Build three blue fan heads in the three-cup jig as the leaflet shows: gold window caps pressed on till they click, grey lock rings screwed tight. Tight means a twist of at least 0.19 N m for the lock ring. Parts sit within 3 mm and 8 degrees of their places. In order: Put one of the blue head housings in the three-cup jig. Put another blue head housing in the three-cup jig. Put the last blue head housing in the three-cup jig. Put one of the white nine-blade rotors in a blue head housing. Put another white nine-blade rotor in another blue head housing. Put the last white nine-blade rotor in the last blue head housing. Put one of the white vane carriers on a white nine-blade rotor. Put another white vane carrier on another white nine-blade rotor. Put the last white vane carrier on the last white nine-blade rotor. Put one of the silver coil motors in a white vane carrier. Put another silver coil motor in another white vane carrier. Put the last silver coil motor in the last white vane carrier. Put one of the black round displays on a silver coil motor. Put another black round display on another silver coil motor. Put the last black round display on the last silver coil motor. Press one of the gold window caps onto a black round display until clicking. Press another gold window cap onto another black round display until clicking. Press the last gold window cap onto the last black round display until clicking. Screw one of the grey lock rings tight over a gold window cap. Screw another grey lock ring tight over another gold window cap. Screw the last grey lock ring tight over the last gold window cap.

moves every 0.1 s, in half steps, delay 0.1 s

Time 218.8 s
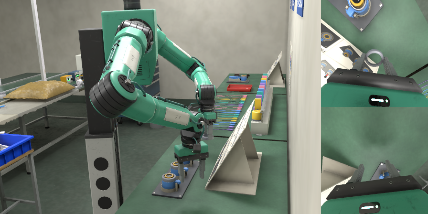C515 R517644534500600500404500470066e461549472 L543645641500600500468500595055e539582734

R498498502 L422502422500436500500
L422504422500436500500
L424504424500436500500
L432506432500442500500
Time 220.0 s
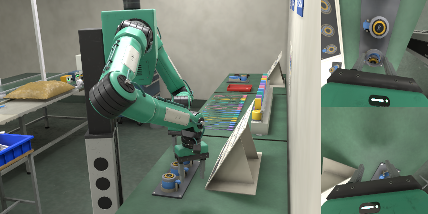C515 R518644534500600500404500471066e461549472 L513649610499600500406499534055e519608701

hold
hold
L503498516498498498500
L508500528
L510502534
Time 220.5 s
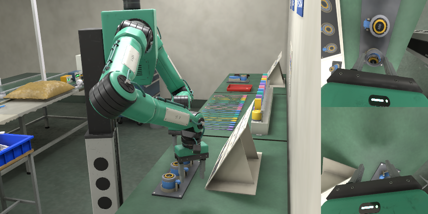C515 R518644534500600500404500471066e461549472 L514649612500600500406500533055e519608704

L508502530
L505502522
L503506514
L500514508
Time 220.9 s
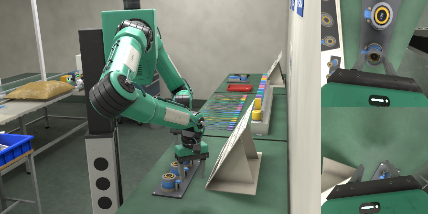C515 R518644534500600500404500471066e461549472 L515650617500600499406500533055e519607709

L498522504
L498524502
L498520500
L498512502
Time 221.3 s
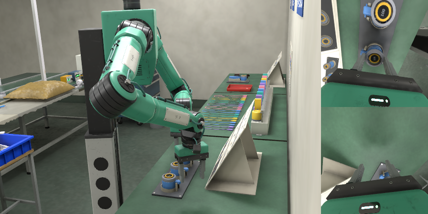C515 R518644534500600500404500471066e461549472 L515654617500600500406500534055e518607710

hold
hold
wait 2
L496498502500528500500
L496500502500560500500e548474495
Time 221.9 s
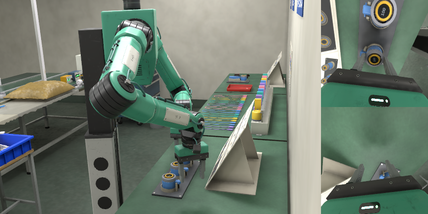C515 R518644534500600500404500471066e461549472 L515656617500600499406500534055e517607710

L498500500500590500500
L498500502500608500500
L496500502498616500500
L496500502498618500500e575442484
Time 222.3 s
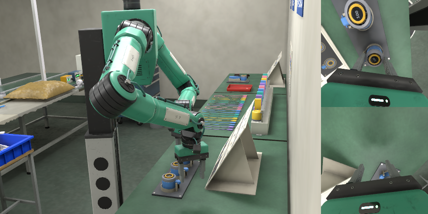C515 R518644534500600500404500471066e461549472 L515656617500600500440500580055e529600709

L496500504498618498500
L496500504498618500500
L498500504500618500500e562436469
L498500504500618500500
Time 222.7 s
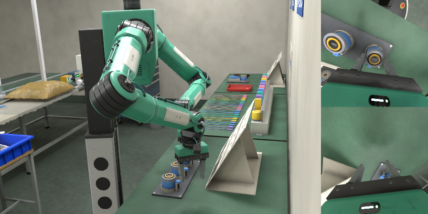C515 R518644534500600500404500471066e461549472 L515656617500600499521501598055e543588705

L498500504498618500500
L498500504498618500500e550434459
L496500504498618500500
L496500504500618500500
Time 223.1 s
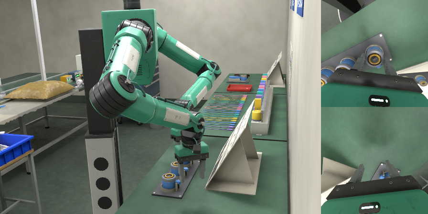C515 R518644534500600500404500471066e461549472 L515655617499600500592501539055e557571695

L496502504500618500500e535434446
L496502504500618502500
L496502504500618502500
L496502504500618502500e514456459
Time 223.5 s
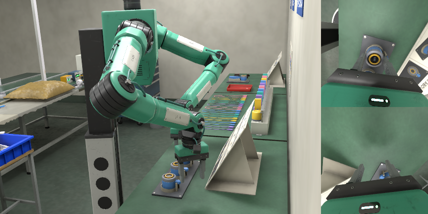C515 R518644534500600500404500471066e461549472 L516655617500600500590500456055e564557684

L496502504500618502500e505482482
L496502504500618502500e500500498
L496502504500618502500e498504500
L496502504502618500500e498504496
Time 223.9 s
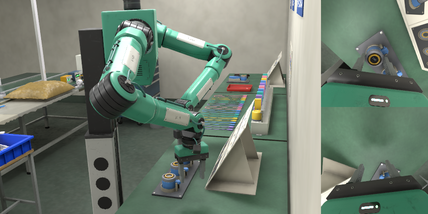C515 R518644534500600500404500471066e461549472 L516656617500600500526499403055e564555682

L494502504502618500500e499498490
L494502504502618500500e499498490
L496502506502618500500e500500496
L496502506500618500500e500502500
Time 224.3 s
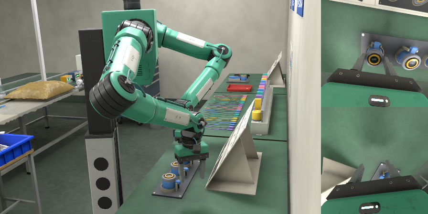C515 R518644534500600500404500471066e461549472 L516656617501600500444500417055e564554680

L496502506500618500500e500500500
L496502504502618500500e499496490
L496502504502618500500e499496490
L496502504500616500500
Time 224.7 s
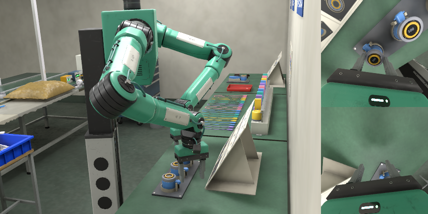C515 R518644534500600500404500471066e461549472 L516656617501600499403500477054e565554680

L496502504500600500500e506464462
L496502502500578500500
L494502502500546500500
hold
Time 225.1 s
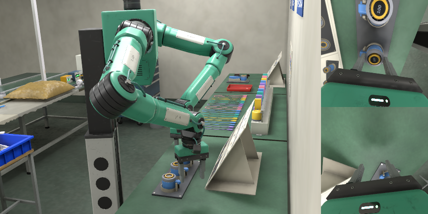C515 R518644534500600500404500471066e461549472 L516656617501600499413501549055e566546673

hold
L494502500500504502500
hold
hold
L494502500500504502511
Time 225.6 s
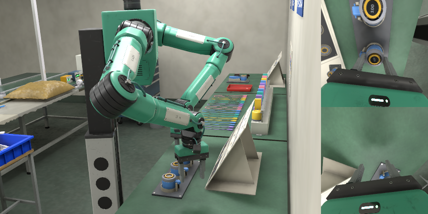C515 R518644534500600500404500471066e461549472 L516656617501600499414501551054e566546673

hold
hold
hold
L498496502
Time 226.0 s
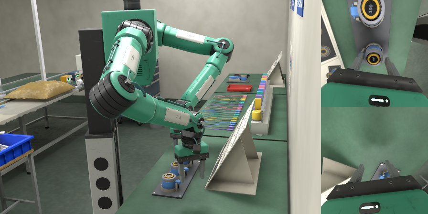C515 R517644534500600500404500471066e461549472 L515656617500600500415500552065e566546672

L498480502
L498466502500496498500
L498466504500476498500
L494476508500452500500
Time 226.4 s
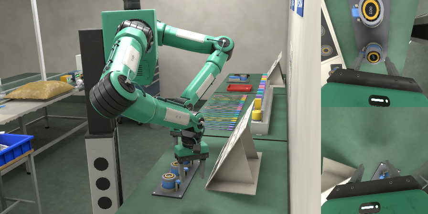C515 R518644534500600500404500471066e461549472 L515653617500600500414501552065e566544673

L495482512502436500500
L493482516502430500500
L495482524502428500500
L496482536502428500500
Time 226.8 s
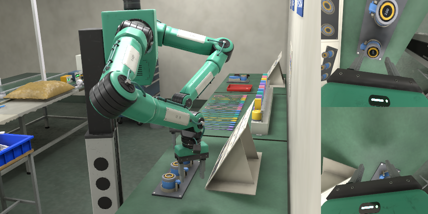C515 R518644534500600500404500471066e461549472 L515648619501600501401501513065e567548680

L499482560500432500500
L501484584500440500500
L503488600500460500500
L506492608500478500500
